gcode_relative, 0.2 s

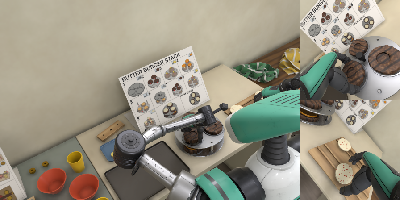R 436 -380 47, 0 0 -100, 91 42 0, 80, tips 15 -1 124, 23 94 126, 6 94 126, -10 40 66, -21 39 59. L 454 23 88, 0 -1 -100, -100 -8 0, 76, tips 15 -2 125, 23 -95 127, 6 -93 125, -10 -43 56, -22 -42 51. Base. Camera -290 501 1038, 71 -29 -64, -46 -88 -11

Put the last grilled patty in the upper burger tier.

T1 G91 G1 X0.0 Y0.0 Z0.0 A0.0 B0.0 C0.0 S79.5
T2 G91 G1 X-0.7 Y0.9 Z-4.5 A0.0 B0.0 C0.0 S62.3
T2 M100 (thumb) 0.1 8.0 -0.6
T2 M100 (middle) 0.0 -7.5 0.8
